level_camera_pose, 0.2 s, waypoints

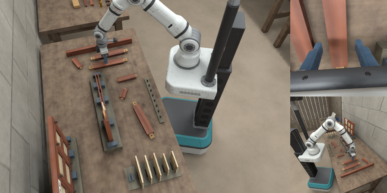R -276 1260 1181, 0 100 -1, 29 -1 -96, 60. Base. Camera 1334, 0 82 57, 100 0 0
R431815545500600499529499404060 B500500500

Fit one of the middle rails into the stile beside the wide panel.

R431816546500600500529500404060
